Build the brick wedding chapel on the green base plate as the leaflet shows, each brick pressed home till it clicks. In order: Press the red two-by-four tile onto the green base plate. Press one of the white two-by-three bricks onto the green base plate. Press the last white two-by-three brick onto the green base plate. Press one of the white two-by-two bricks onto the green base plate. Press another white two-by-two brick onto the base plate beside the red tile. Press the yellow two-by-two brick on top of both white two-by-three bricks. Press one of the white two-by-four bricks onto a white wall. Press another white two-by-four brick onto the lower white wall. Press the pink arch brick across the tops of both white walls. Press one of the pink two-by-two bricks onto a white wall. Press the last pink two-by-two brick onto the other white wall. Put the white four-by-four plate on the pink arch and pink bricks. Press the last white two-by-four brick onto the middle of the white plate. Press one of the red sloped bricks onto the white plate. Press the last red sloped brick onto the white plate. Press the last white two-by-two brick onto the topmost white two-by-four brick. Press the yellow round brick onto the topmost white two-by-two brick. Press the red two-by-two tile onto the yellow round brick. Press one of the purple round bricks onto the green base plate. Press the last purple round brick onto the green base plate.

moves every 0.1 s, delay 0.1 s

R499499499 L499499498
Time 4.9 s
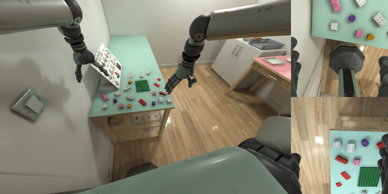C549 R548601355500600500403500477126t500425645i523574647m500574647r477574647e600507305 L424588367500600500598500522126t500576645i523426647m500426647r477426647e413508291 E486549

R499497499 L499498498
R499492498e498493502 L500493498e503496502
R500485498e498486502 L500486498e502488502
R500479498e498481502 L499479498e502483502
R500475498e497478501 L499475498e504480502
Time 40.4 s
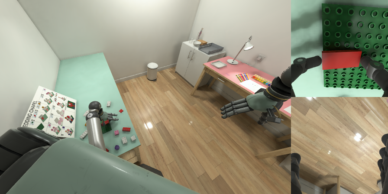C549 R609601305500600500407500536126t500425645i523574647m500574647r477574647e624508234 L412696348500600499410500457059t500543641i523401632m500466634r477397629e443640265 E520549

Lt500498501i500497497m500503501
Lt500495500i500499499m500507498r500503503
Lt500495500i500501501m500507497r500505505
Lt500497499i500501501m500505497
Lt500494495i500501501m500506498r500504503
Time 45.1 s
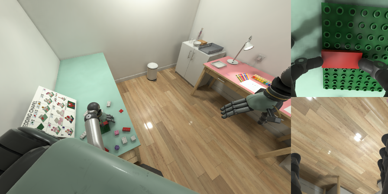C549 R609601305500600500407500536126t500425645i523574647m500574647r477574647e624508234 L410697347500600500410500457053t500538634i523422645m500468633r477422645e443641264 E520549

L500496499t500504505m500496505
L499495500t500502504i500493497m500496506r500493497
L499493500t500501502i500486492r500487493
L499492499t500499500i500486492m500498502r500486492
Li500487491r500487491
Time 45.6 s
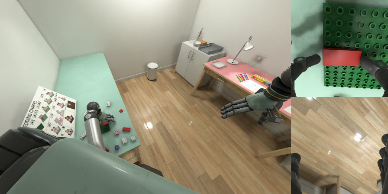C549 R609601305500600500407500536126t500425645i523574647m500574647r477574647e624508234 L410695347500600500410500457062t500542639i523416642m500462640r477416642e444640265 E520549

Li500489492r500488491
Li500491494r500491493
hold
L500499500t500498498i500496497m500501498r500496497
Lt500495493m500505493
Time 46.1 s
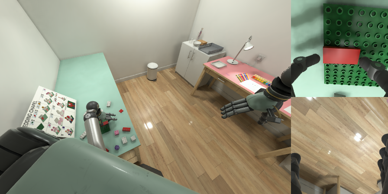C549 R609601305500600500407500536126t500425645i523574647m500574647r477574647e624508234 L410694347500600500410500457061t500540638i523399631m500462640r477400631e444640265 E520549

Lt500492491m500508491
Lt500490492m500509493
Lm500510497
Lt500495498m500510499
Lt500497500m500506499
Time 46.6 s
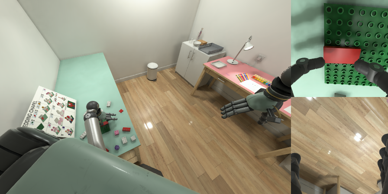C549 R609601305500600500407500536126t500425645i523574647m500574647r477574647e624508234 L410694347500600500410500457040t500530629i523397629m500472631r477397629e444640265 E520549

Lt500497501m500505499
Lt500495501
Lt500497501m500501500
Lt500496499i500501501m500503498r500502502
Lt500499500i500500499m500501500r500501500
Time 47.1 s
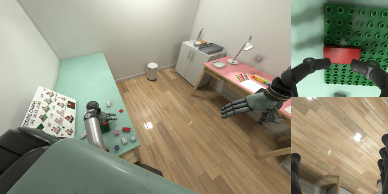C549 R609601305500600500407500536126t500425645i523574647m500574647r477574647e624508234 L410694347500600500410500457027t500525629i523397629m500480630r477397629e444640265 E520549

hold
Lt500498499i500501500m500504499r500501501
L499501499t500498501i500498498m500499501r500497497
L498507499t500498500i500497497m500502500r500497497
L498513499m500498501r500496497
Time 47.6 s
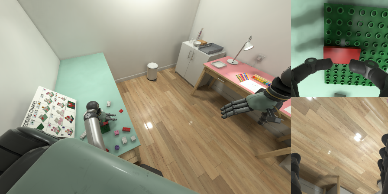C549 R609601305500600500407500536126t500425645i523574647m500574647r477574647e624508234 L410694347500600500410500457022t500523628i523402633m500482629r477401632e444640265 E520549

L499513499
L501511499
L502510498500500499500m500498502
L502513498t500500501m500497503
L503516498m500496504
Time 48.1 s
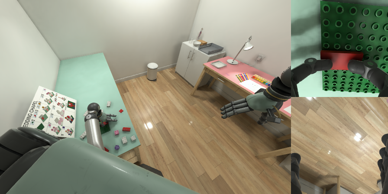C549 R609601305500600501407500536126t500425645i523574647m500574647r477574647e623508235 L409699348500600501410501456021t500521627i523402633m500482628r477397629e442641265 E520549

L503518497t500501503m500496505
L503517497499500498500t500500503m500499503r500501501
L503516497t500498502i500497498m500502501r500504504
L502510498t500496502i500501501m500506500r500506505
L500503498499501499500t500496502i500504503m500506500r500506505
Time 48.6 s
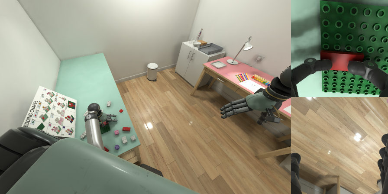C548 R609602306500600501407500536126t500425645i523574647m500574647r477574647e623508236 L409699349500600501410501456021t500521625i523402633m500482627r477398630e441641266 E520549

L498497498499501500500i500507505r500506505
L498489499i500507505m500501501r500506505
L499478499t500504503i500492493m500493504r500494495
L500472498i500490492r500494495
L500481498t500504502r500492493
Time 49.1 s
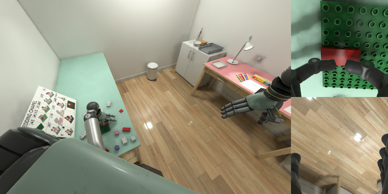C549 R609601305500600500407500536126t500425645i523574647m500574647r477574647e624508234 L409695347501600500410500457013t500518627i523407637m500486628r477405636e444640265 E520549

L500494500m500497501
Lr500498498
L499500499i500499499r500498498
Lt500504504m500496504
Lt500515513m500483513r500497497
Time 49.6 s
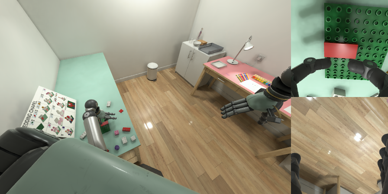C549 R609601305500600500407500536126t500425645i523574647m500574647r477574647e624508234 L409690347501600500410501457023t500521629i523398630m500480631r477399631e445640267 E520549

Lt500535518m500463517
Lt500547512m500454511
Lt500539504m500467503
Lt500521499m500484499
Lt500509499m500491499
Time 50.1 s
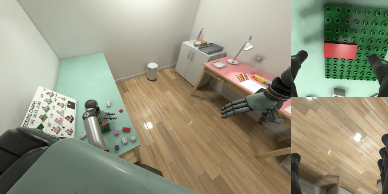C549 R609601305500600500407500536126t500425645i523574647m500574647r477574647e624508234 L409690347501600500410500457112t500564647i523397629m500435648r477399631e445640267 E520549

Lt500504499m500494499
Lt500503499
Lm500500499r500498498
L503498503500496500500t500498499m500504500
L507496507500492500500t500494499m500507500
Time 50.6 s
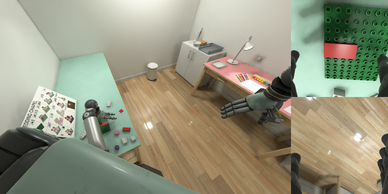C549 R609601305500600500407500536126t500425645i523574647m500574647r477574647e624508234 L409690347501600500410500457126t500574646i523397629m500426647r477400631e445640267 E520549

L512495510500487500500t500491499m500510500
L515493511500484500500t500490500m500510500
L518492510501482500500t500491500m500511500
L520491509501482500500t500492500m500510500
L521492504500482500500t500494500m500511500
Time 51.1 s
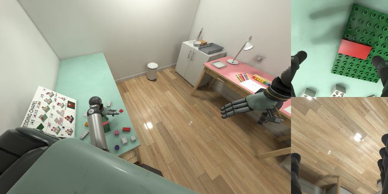C549 R609601305500600500407500536126t500425645i523574647m500574647r477574647e624508234 L416687352500600500423500436105t500563645i523397629m500440647r477400632e444640268 E520549

L522491500500482500500t500494500m500511500
L523492495500482500500t500493500m500504500
L522493490500482500500t500492500m500505500
L521494485500482500500t500492500
L520495482500483500500t500499500i500501501m500507500
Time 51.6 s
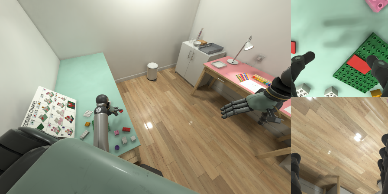C549 R609601305500600500407500536126t500425645i523574647m500574647r477574647e623508234 L429683351500600500450500414084t500553645i523397629m500452647r477400632e444641264 E520549

L518497479500483500500t500503500i500501500m500500499
L517498478500482499500t500501500i500501500m500500499
L516500476500482499500t500496499i500499499m500499500
L516501475500483500500t500493499i500499500m500508500r500498498
R499499499 L517502473500482500500t500499500i500499500m500500501r500497497
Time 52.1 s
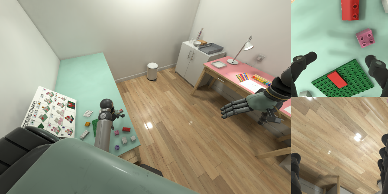C549 R609601305500600500407500536126t500425645i523574647m500574647r477574647e623508234 L439681340500600500482500402079t500551645i523398629m500455646r477400632e444641251 E520549

L517503473500482500500t500498500
L517505472500483500500m500496500
L517506471500482500500t500498500
L518508470500482500500
L519510470500482499500
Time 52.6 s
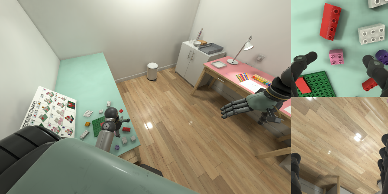C549 R609601305500600500407500536126t500425645i523574647m500574647r477574647e623508235 L448684325499600501516501401075t500548645i523397629m500455647r477401632e438638236 E520549

L518511473500484499500
L516510478500487500500
L510507486500492500500
hold
hold
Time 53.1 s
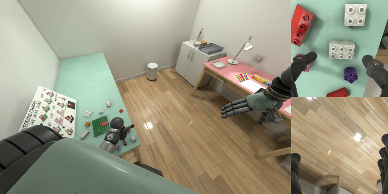C549 R609601305500600500407500536126t500425645i523574647m500574647r477574647e623508235 L457689313499600501541501409074t500547645i523397629m500455647r477401632e429635227 E520549

hold
L499507498m500501500
L499513497499500499500t500497500m500504500
L499514498t500493500m500508500
L499511499t500490500m500510500
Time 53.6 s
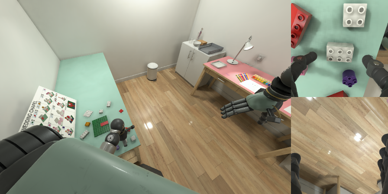C549 R609601305500600500407500536126t500425645i523574647m500574647r477574647e623508235 L457692312500600500541500409073t500547645i523397629m500456647r477401632e431635226 E520549

L499506500t500489500m500511500
Lt500489500m500512500
Lt500488500m500510500
Lt500495500m500505500
Lt500499500r500497497
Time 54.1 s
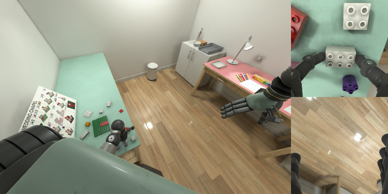C549 R609601305500600500407500536126t500425645i523574647m500574647r477574647e623508235 L457695312500600499541499409045t500533645i523397629m500471647r477401632e432635226 E520549

Lt500491497i500502501m500517495r500498499
Lt500481494i500505504m500531488r500501501
L499499499t500474491i500506505m500538483r500505504
L499494499i500506505r500506505
L499488499t500474491i500506505m500538483r500507505
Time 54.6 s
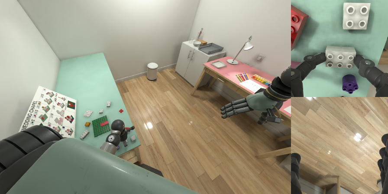C549 R609601305500600500407500536126t500425645i523574647m500574647r477574647e623508235 L457695312500600499541499409041t500531645i523402633m500473646r477403634e432635226 E520549

L499483500i500507505r500506504
L499480500i500507505r500505503
L499486500i500507504r500506504
L499495499i500506504r500507504
Li500505503
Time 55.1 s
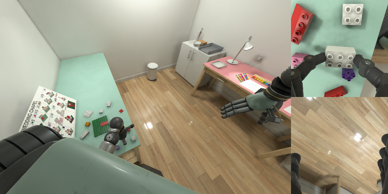C549 R609601305500600500407500536126t500425645i523574647m500574647r477574647e623508235 L457687312500600500541500409041t500531644i523412640m500472646r477412640e431635226 E520549

Li500505503
L497498500i500503501r500504502
L489491503
L479483507i500502501r500503502
L468479512i500504502r500503501
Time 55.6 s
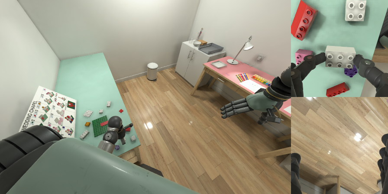C549 R609601305500600500407500536126t500425645i523574647m500574647r477574647e623508235 L454684313500600499541499409041t500531644i523418643m500472646r477419644e431635226 E520549

L459480515500499500500
L455487516
L452495516
L451503517
L453510517500499500500
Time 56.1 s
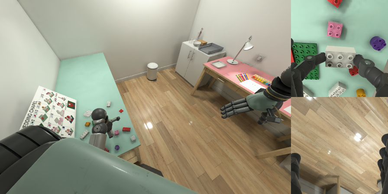C549 R609601305500600500407500536126t500425645i523574647m500574647r477574647e623508235 L431678322501600500542499409041t500531644i523421645m500472646r477422645e439638233 E520549

L454515516
L454518516
L455518516
L457518515501499501500
L462515512
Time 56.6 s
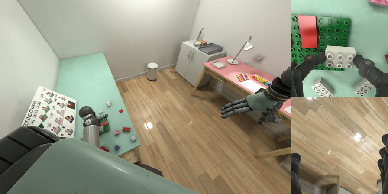C549 R609601305500600500407500536126t500425645i523574647m500574647r477574647e624508235 L407687331501600499543499410041t500531644i523421645m500472646r477421645e441641248 E520549

L470510509
L484504505
L495501501
hold
hold
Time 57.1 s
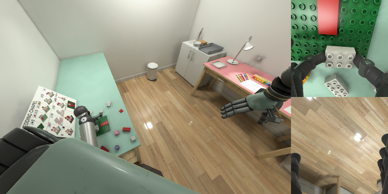C549 R609601305500600500407500536126t500425645i523574647m500574647r477574647e624508234 L397691335501600500543500410041t500531644i523421645m500472646r477421645e439641257 E520549

hold
hold
L500501500
L501503500500500501500
L501505500
L500506499
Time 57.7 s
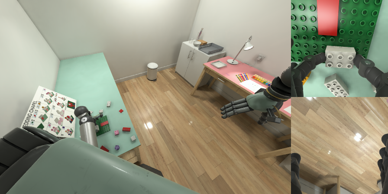C549 R609601305500600500407500536126t500425645i523574647m500574647r477574647e624508234 L397691335500600500544500410041t500531644i523421645m500472646r477421645e439641256 E520549

hold
hold
hold
L500505499
L501510499500500499500
L502513499
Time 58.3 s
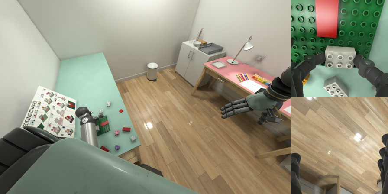C549 R609601305500600500407500536126t500425645i523574647m500574647r477574647e623508235 L397693335499600500544500410041t500531644i523421645m500472646r477421645e439641256 E520549

L502516499500500499500
hold
hold
L502508499
L501504499
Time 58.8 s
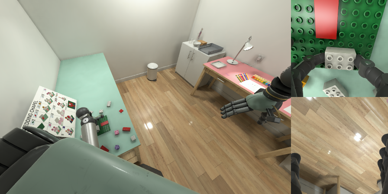C549 R609602306500600501407500536126t500425645i523574647m500574647r477574647e623508236 L397695336500600501544501410040t500531644i523421645m500473645r477421645e440641258 E520549

L500502499
L499501499500500500500
L499501499
hold
hold
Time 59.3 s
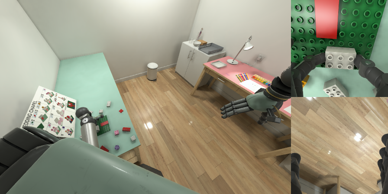C549 R609601305500600500407500536126t500425645i523574647m500574647r477574647e623508235 L397694335500600501544501410041t500531644i523421645m500473645r477421645e440641256 E520549

hold
L500500499t500487497m500520494
Lt500499500m500501500
L499500499t500501500m500500501
L499499499m500499500
Lt500501500
L499497500
L499493500t500505500i500498499m500496500r500498499
L500489500t500507500i500488493m500492500r500488493
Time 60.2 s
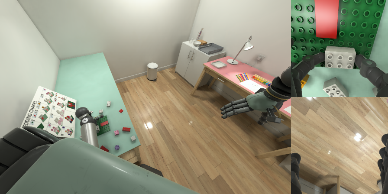C549 R609601305500600500407500536126t500425645i523574647m500574647r477574647e624508234 L397694335500600501544500410046t500534644i523421645m500470646r477421645e440641256 E520549

L500487499i500486492r500484491
L498486497500501500500t500503501i500485490m500496501r500484490
L491486491500505500500i500487491r500487491
L483488484499510500500i500490492r500491493
L475490477499515500500i500493495
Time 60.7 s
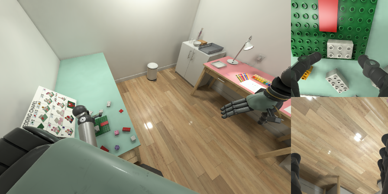C549 R609601305500600500407500536126t500425645i523574647m500574647r477574647e624508234 L396687334500600501541501409059t500540645i523405635m500463647r477403634e439641256 E520549

L470490472500517500500
L468492470500518500500
L468496470500519500500r500499499
L467501469499519500500
L467504469499518500500
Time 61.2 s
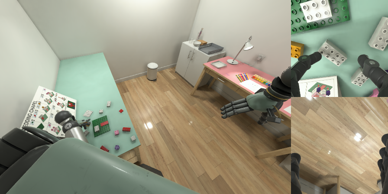C549 R609601305500600500407500536126t500425645i523574647m500574647r477574647e624508235 L380683320500600501510501400059t500540645i523398629m500463647r477398630e441641256 E520549

L467508470500518500500
L469511472500518500500
L474511476500516501500
L481509482500512501500
L489505489499507501500
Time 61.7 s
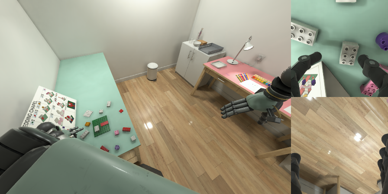C549 R609601305500600500407500536126t500425645i523574647m500574647r477574647e624508235 L363687305500600500477500403059t500540645i523398629m500463647r477398629e440641260 E520549

hold
L500500499500500500500
hold
hold
L500507497500499500500t500498500m500502500
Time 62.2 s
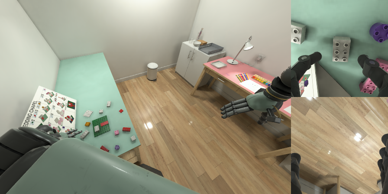C549 R609601305500600500407500536126t500425645i523574647m500574647r477574647e624508235 L360689302500600500471500404059t500540645i523398629m500463647r477398629e439641260 E520549

L499513496500498500500t500495500m500505500
L499514497t500492500m500509500
L500511498t500489500m500511500
L500506499t500488500m500512500
Lt500487500m500512500
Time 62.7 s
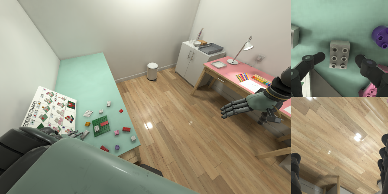C549 R609601305500600500407500536126t500425645i523574647m500574647r477574647e624508235 L360694301500600500472500404045t500533645i523398629m500470647r477398629e439641259 E520549

Lt500489500m500506500
Lt500494500m500506500
Lt500492497i500502502m500515495r500502502
Lt500484493i500505504m500529487r500506505
Lt500480491i500506505m500533483
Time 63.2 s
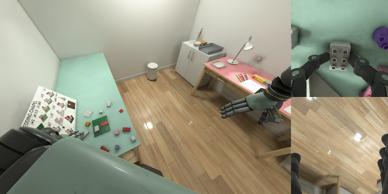C549 R609601305500600500407500536126t500425645i523574647m500574647r477574647e624508235 L360695301500600500472500404027t500523646i523398630m500478648r477398629e439641259 E520549

L500499499t500481492i500506505m500530485r500506505
L500494499t500478491i500506505m500533484r500506505
L500488499t500476490i500506505m500535482r500507505
L500482500i500507505m500537481r500507505
L499480500
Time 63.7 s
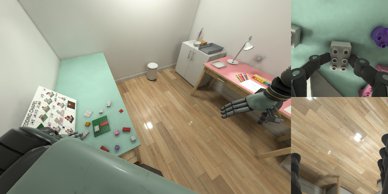C549 R609601305500600500407500536126t500425645i523574647m500574647r477574647e624508235 L360692301500600500472500404025t500523645i523406637m500480647r477407637e439641259 E520549

L499486499m500536481r500505503
Li500502501
hold
Li500503502r500503502
Li500493495r500493495
Li500490493r500489492
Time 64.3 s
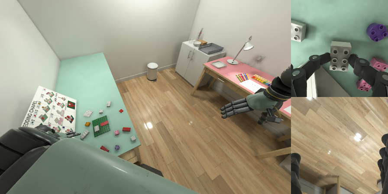C549 R609601305500600500407500536126t500425645i523574647m500574647r477574647e624508235 L360687301500600500472500404025t500523645i523412641m500480647r477414642e439641260 E520549

hold
Li500492493r500488491
Li500495495r500491492
Li500495496
Lr500497497
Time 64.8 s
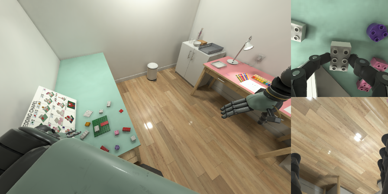C549 R609601305500600500407500536126t500425645i523574647m500574647r477574647e624508235 L360687301500600500472500404025t500523645i523403634m500480647r477398630e439641260 E520549

Lr500495495
hold
hold
L506495508501505500500
L513491517501510500500
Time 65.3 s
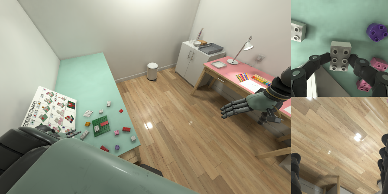C549 R609601305500600500407500536126t500425645i523574647m500574647r477574647e624508235 L360687302500600500472500404025t500523645i523399631m500480647r477398629e439641260 E520549

L518489525500514500500
L520489529500516500500
L522490532500517500500
L522492532500517500500
L522495532501518500500
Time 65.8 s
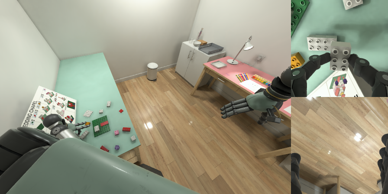C549 R609601305500600500407500536126t500425645i523574647m500574647r477574647e624508235 L372681317499600500446500416025t500523645i523399631m500480647r477398629e441641262 E520549

L523498532501518499500
L523501533501517499500
L523503533501517500500
L523506532501517500500
L521508531500517499500
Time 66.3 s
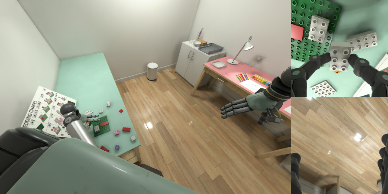C549 R609601305500600500407500536126t500425645i523574647m500574647r477574647e624508234 L385682335500600501421500438025t500523645i523399631m500480647r477397629e442640267 E520549

L518508526500515499500
L514507519501511500500
L508504510501506500500
hold
hold
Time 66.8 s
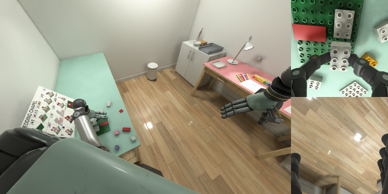C549 R609601305500600500407500536126t500425645i523574647m500574647r477574647e624508234 L392685346500600501410500456025t500523645i523399631m500480647r477397629e440640271 E520549

hold
hold
L498502499500500499500
L498505499
L499511499
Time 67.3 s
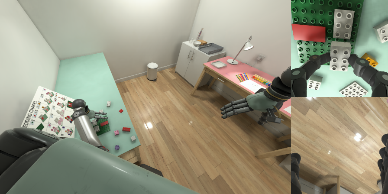C549 R609601305500600500407500536126t500425645i523574647m500574647r477574647e624508234 L392686346501600501410501456025t500523645i523399631m500480647r477397629e441640272 E520549

L499517499
L499515498
L500510498500500500500
hold
hold
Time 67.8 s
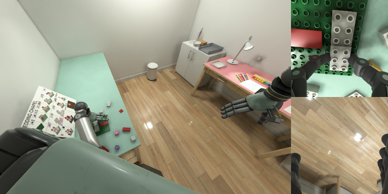C549 R609601305500600500407500536126t500425645i523574647m500574647r477574647e624508234 L392693345501600501410501456025t500523645i523399631m500480647r477397629e439640270 E520549

hold
L500504500
L501507500
L502509499500500499500
L502512499
L503515499
